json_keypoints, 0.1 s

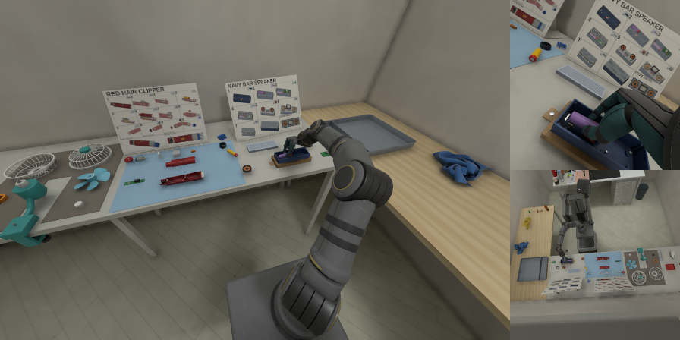R 586 -177 47, 2 30 -95, 100 -3 1, 5, tips 13 26 104, 13 49 105, 6 38 53. Base. Head -16 44. Camera 19 135 549, 69 -20 -70, -27 -96 0
{"arm": {"points": [583.6, -213.0, 161.9, 573.4, -176.7, 47.3, 598.5, -177.4, 47.5], "thumb": [12.7, 25.7, 103.8], "index": [13.2, 49.2, 105.2], "middle": [5.6, 37.7, 53.2]}, "base": [0.0, 0.0, 0.000], "head": [-0.278, 0.769]}

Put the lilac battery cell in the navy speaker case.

{"arm": {"points": [582.7, -212.0, 154.5, 575.2, -175.4, 40.0, 595.2, -176.2, 40.2], "thumb": [13.7, 37.5, 100.3], "index": [15.1, 37.6, 100.6], "middle": [5.5, 37.7, 53.1]}, "base": [0.1, 0.0, 0.000]}
